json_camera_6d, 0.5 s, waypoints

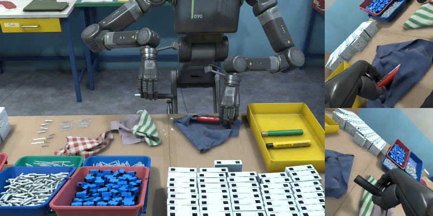R -33 -49 1328, 2 89 46, 1 46 -89, 19, tips 15 27 125, 21 60 125, 4 60 126, -12 59 122, -28 57 109. L 245 45 1378, 1 85 53, 27 -51 82, 17, tips 17 -29 125, 21 -61 126, 4 -60 125, -13 -57 122, -28 -56 109. Base. Camera 808, -1 -85 -53
{"right": {"position": [-0.033, -0.049, 1.328], "rotation": [1.000, -0.022, 0.001, 0.011, 0.463, -0.886], "gripper": 0.019, "thumb": [0.015, 0.027, 0.125], "index": [0.021, 0.060, 0.125], "middle": [0.004, 0.060, 0.126], "ring": [-0.012, 0.059, 0.122], "little": [-0.028, 0.057, 0.109]}, "left": {"position": [0.245, 0.045, 1.378], "rotation": [-0.962, -0.139, 0.234, 0.272, -0.510, 0.816], "gripper": 0.017, "thumb": [0.017, -0.029, 0.125], "index": [0.021, -0.061, 0.126], "middle": [0.004, -0.060, 0.125], "ring": [-0.013, -0.057, 0.122], "little": [-0.028, -0.056, 0.109]}, "base": [0.000, 0.000, 0.000]}

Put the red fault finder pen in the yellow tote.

{"right": {"position": [-0.033, -0.049, 1.328], "rotation": [1.000, -0.023, 0.001, 0.011, 0.464, -0.886], "gripper": 0.004, "thumb": [0.015, 0.041, 0.121], "index": [0.021, 0.051, 0.122], "middle": [0.004, 0.058, 0.125], "ring": [-0.012, 0.056, 0.121], "little": [-0.028, 0.057, 0.109]}, "left": {"position": [0.287, -0.007, 1.323], "rotation": [-0.988, -0.074, 0.138, 0.156, -0.523, 0.838], "gripper": 0.002, "thumb": [0.017, -0.051, 0.118], "index": [0.020, -0.049, 0.122], "middle": [0.005, -0.055, 0.123], "ring": [-0.013, -0.054, 0.121], "little": [-0.028, -0.056, 0.109]}, "base": [0.000, 0.000, 0.000]}
